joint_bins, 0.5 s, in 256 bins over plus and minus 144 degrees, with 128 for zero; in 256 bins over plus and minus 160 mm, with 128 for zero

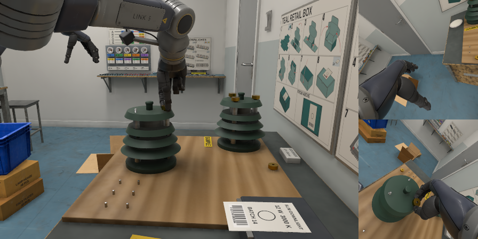R joints 71 44 -85 84 72 -64 -53, 474 -240 183, 0 0 -100, 54 84 0, 16, tips 10 31 123, 23 61 124, 7 62 125, -10 43 56, -22 42 51. L joints 18 9 0 119 11 -92 -14, 436 273 289, 0 0 -100, -100 0 0, 96, tips 15 12 123, 21 -106 124, 4 -106 125, -13 -107 122, -28 -104 102. Torso joints 759. Base. Camera 67 -813 321, 60 76 -25, 79 -62 0

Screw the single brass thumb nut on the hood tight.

128 128 128 128 128 128 128 60 114 101 138 130 142 132 129 144 134 128 128 128 128 128 128 128 128 128 128 128 128 128 255 128 128 128 128 128 128 128 128 128 128 128 128 128 128 128 128 128 128 128
